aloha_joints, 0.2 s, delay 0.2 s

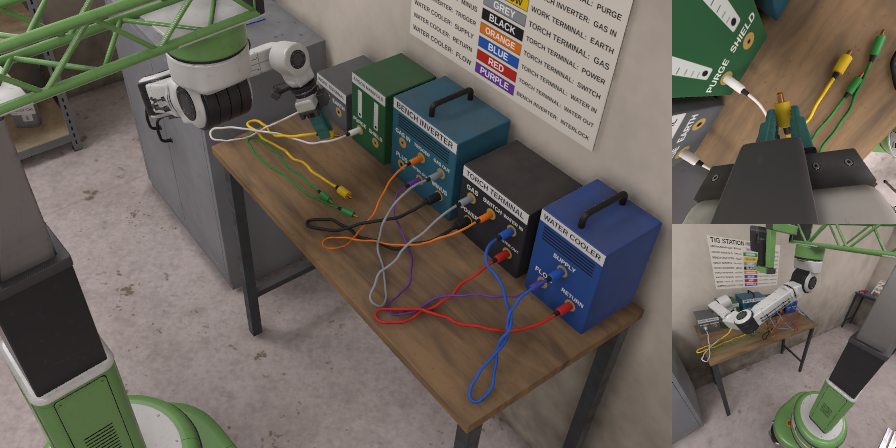R joints -89 61 93 87 -79 -72 53, 753 233 928, 23 -29 -93, -75 -66 1, 20. Torso joints 542. Base. Camera -205 -1037 2085, 45 58 -68, 78 -63 -2
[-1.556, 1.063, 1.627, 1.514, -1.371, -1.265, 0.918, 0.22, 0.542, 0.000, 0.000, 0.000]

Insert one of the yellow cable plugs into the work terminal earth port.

[-1.555, 1.053, 1.568, 1.398, -1.273, -1.178, 0.608, 0.00, 0.541, 0.000, 0.000, 0.000]
